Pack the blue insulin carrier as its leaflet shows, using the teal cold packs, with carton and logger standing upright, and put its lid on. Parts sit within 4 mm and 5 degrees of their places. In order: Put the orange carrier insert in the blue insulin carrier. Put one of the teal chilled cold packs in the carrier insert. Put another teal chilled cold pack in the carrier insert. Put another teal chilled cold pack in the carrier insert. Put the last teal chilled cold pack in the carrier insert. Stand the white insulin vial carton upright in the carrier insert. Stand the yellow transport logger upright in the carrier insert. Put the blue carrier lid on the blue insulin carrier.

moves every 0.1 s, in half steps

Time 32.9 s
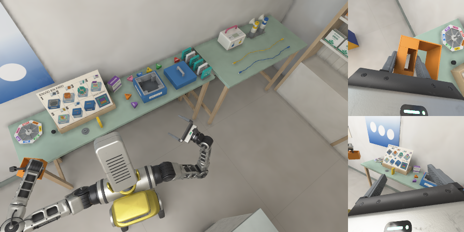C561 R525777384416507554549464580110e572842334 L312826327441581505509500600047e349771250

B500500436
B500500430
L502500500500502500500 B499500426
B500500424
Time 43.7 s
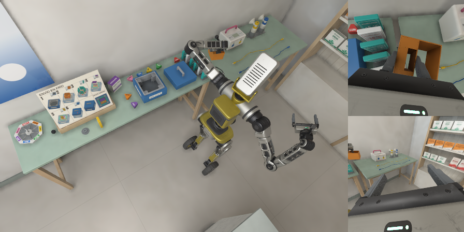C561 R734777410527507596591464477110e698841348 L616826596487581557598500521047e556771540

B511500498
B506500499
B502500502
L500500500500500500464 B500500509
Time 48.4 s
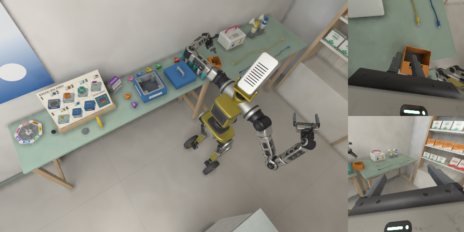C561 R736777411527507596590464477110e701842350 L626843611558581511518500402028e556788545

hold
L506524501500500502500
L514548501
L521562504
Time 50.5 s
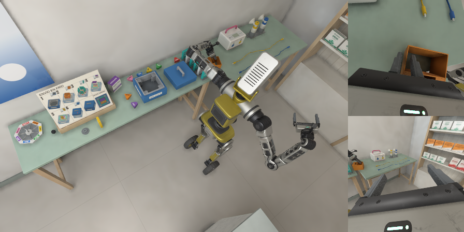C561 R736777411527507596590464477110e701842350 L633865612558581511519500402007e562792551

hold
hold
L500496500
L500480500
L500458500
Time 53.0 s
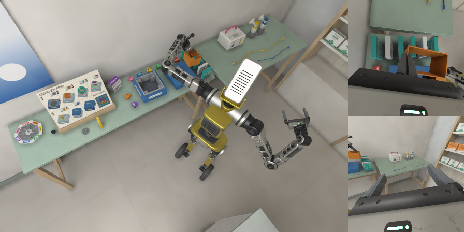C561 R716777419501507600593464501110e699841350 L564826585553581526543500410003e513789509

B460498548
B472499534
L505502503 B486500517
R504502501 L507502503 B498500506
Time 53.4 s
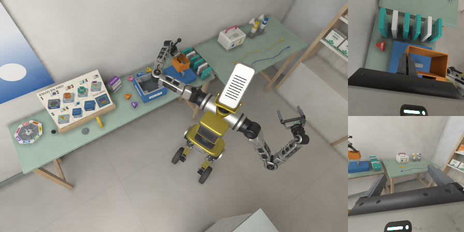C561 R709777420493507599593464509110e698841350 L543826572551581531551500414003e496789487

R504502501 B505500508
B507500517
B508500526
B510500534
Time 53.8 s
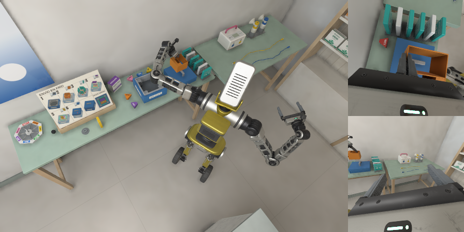C561 R711777429487507599592464515110e702842357 L536826572549581533556500417003e494790485

L498500500 B512501541
L498500500 B514501548
R498500502 B516501555
B518501561
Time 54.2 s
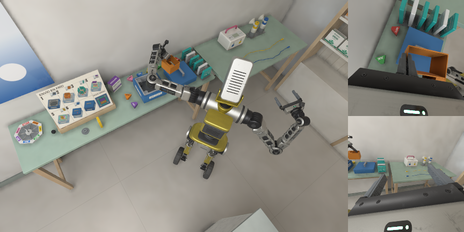C561 R710777452472507596589464529110e712841377 L515826566543581540568500427003e488790474

B520501566
B521501570
B522502574
L498498498 B523502577
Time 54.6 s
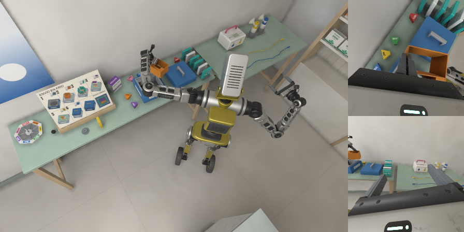C561 R704777483452507587580464548110e721841410 L489826552533581549582500443003e482790456

L498500498 B524502580
B525502581
R500500500 B525502582
B525502582
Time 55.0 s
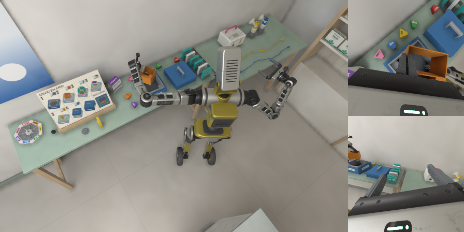C561 R688777517431507572566464566110e723841449 L462826529520581555594500466003e480789435

B524501580
B523501578
B523502575
B522502572
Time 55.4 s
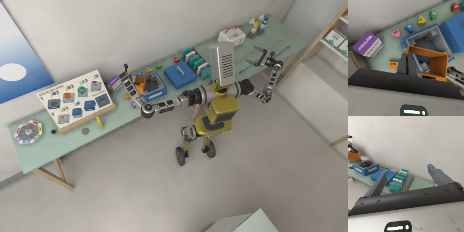C561 R666777543416507554549464580110e716841486 L444826502506581559599500489003e483789415

B520501567
B519501562
L502498500 B517501556
B515501550
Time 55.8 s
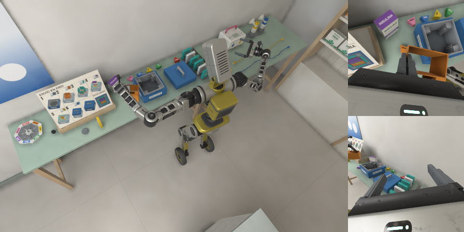C561 R647777558409507540535464587110e704841515 L435826481497581559600500505003e489789400

B513500543
L502498500 B511500536
R504500499 B508500528
L500498502 B506500520
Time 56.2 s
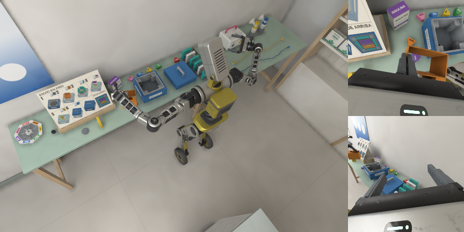C561 R633777567405507529525464590110e694841530 L431826467490581558599500517003e494789391

B504500512
L500500502
R502500500
hold
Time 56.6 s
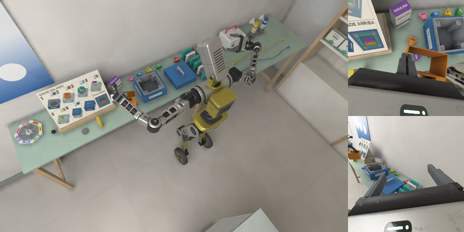C561 R631777568404507527523464590110e692842533 L430826464489581558598500519003e494790390

hold
hold
L512500518
L526500540500496500500
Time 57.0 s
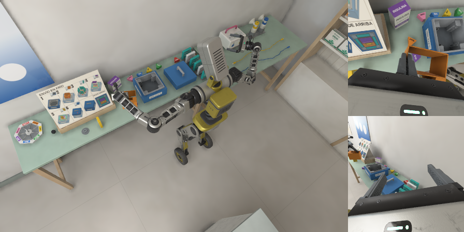C561 R631777568404507527523464590110e692842533 L432827467489581558598500519003e494790390

L538500564500492500500
L547500579500488498500
L553500586500486498500
L555500587500486500500
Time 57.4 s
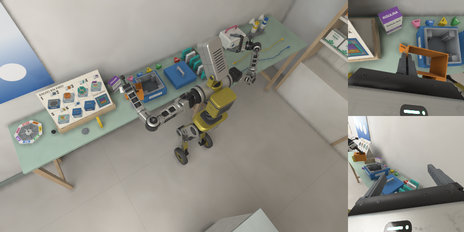C561 R631777568404507527523464590110e692842533 L441827482484581556596500527003e492790393

L555500587500484500500
L555500587502484498500
L555502587502484498500
L553504588500484498500
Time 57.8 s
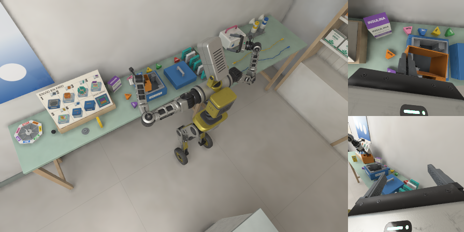C561 R631777568404507527523464590110e692842533 L454827503477581554592500539003e484795403

L553510588500484498500
L550520582500486500500e466534582
L538532560500490500500
L525538538502492500500
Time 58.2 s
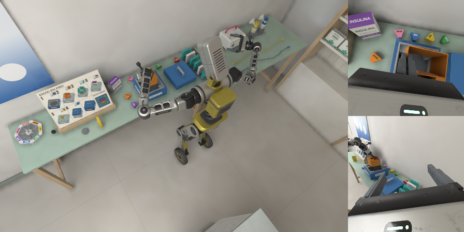C561 R631777568404507527523464590110e692841533 L463833519472581551588501548003e477803419

L513534518502496498500
L505522507
hold
hold
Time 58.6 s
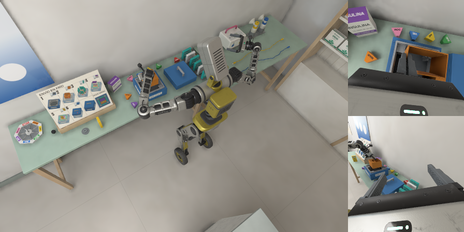C561 R631777568404507527523464590110e692842533 L465837521472581552587500549003e477805421

hold
L500518498
L500538498498500500500
L502548498
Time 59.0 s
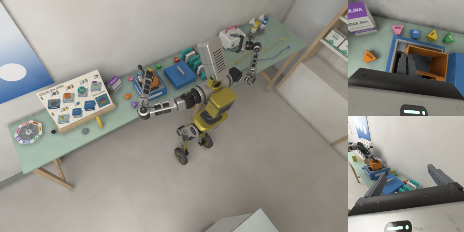C561 R631777568404507527523464590110e692842533 L465841520471581551587500549003e477806421

L502548500
L502550500
L502564498
L500548498
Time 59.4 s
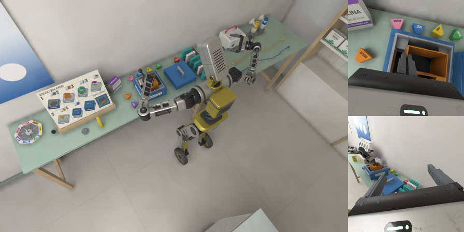C561 R630777568404507527523464590110e692842533 L465853520471581551587500549003e478808420

L502540500
L502532500
L500520498
hold
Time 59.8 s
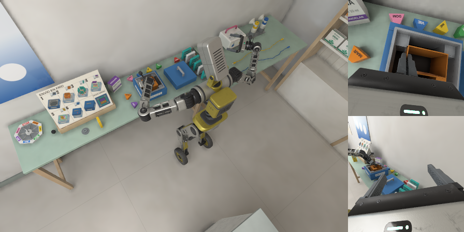C561 R631777568404507527523464590110e692842533 L465859521471581552587500549003e478810420

hold
hold
L500504500498500500513
hold
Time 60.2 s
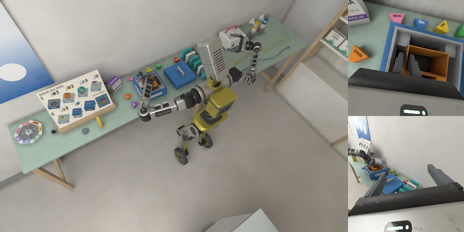C561 R631777568404507527523464590110e692842533 L465859520471581551587500549016e478810420

hold
hold
R498502502500500500460 L500494500
R487516508500498498460 L500476500
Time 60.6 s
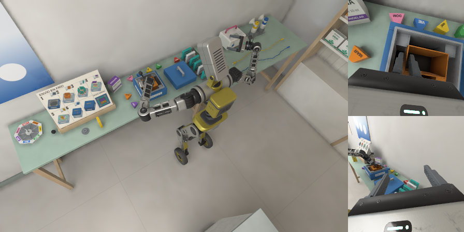C561 R630777569404507527523464590077e692842533 L465858520471581551587501549016e478810420

R477532519497496496460 L500454500
R465548529492490489476 L502428500
R457560532489482484500 L506408497502502500500
R455566533488478480500 L515396491507510503500
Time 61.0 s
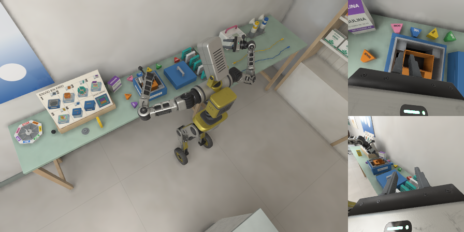C561 R622789575403517516510468594046e692842532 L466841520472580553588500547016e477807420

R455566533490476477500 L523394483511516506500
R455564533489476476500 L532396478513520506500
R457562532491478475500 L540400472515522505500
R457562532493478475500 L543402470515522505500
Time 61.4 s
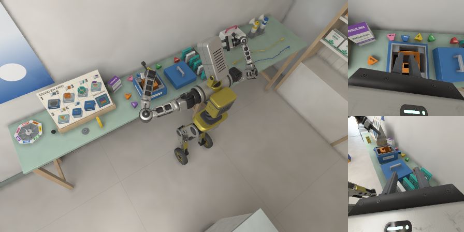C561 R612803582407535497488476596046e695833539 L473819514477573565594500533016e480799411

R459562532493478475500e514424542 L543404470515522505500
R465554529494480479500e511420539 L538420477513518502500
R471542522497484482500e510412533 L531434480511516502500
R473536519497486484500e513378528 L527440481509514502500
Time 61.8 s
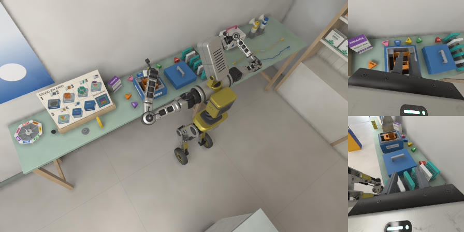C561 R605814587415549481470483594046e698815547 L481802509484566573598501521016e484794403

R485532517497488486500e510338521 L525446481508512501500
R488526521500492488500e487328517 L522456486508510501500
R483524519500494490500e464368523 L518460488506510501500
R479526516500492490500e454418529 L516462489506510499500
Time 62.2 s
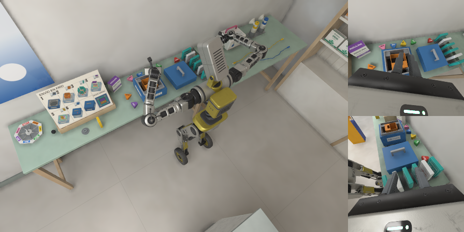C561 R601820591421556475462487592046e695782552 L486792506490562578599500513016e486793400

R483524515500490490500e453444529 L518460488506508499500
R477536520499486486500e434450541 L527442481510512500500
R469552530500482480500 L538420473513518502500
R461562534502478475500 L538418473513516502500
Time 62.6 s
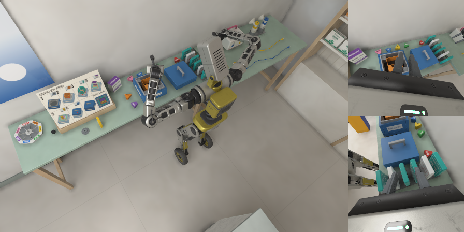C561 R595830596433566466450493586046e680771561 L493777501497555583600500503016e487792399

R460564536501478473500 L532430478508512501500
R463556533500482480500 L523452483
R469546528502490487500 L512472490
R479532520503496493500 L508486497
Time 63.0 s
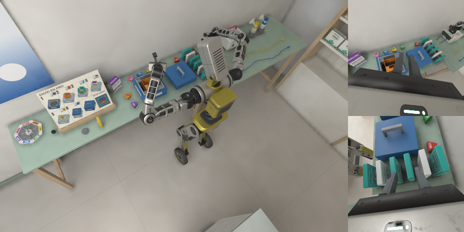C561 R588840603446573459440500580046e658772572 L497769498501553584600500499016e483793404

R488518510502498498500
R493510505 L500500500
hold
hold
hold
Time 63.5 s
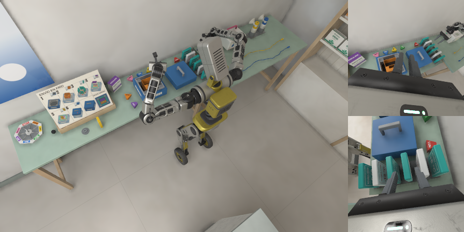C561 R586843604447574459439500579046e655774573 L497768497501553585600500499016e483793405

hold
hold
R490512492
R480524481
R473534476
